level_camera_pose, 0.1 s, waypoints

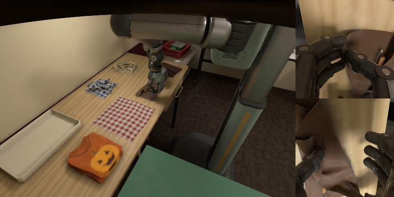R 81 618 946, 29 95 -14, 84 -33 -43, 59, tips 0 -40 145, 23 38 146, 0 38 146, -23 37 146. L 47 606 795, -1 100 1, -89 -1 46, 1, tips 0 8 142, 23 -6 144, 0 -10 146, -23 -5 144. Base. Camera 1446, 0 64 77, 100 -1 0
R520655487529595486584467457059t500500500i500500500m500500500r500500500 L512652449499600501411499546001t500500500i500500500m500500500r500500500 B500500500

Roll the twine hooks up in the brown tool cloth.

R520650487530594486584467457060 L512652449499600500411499546000t500495498m500505498 B499500500
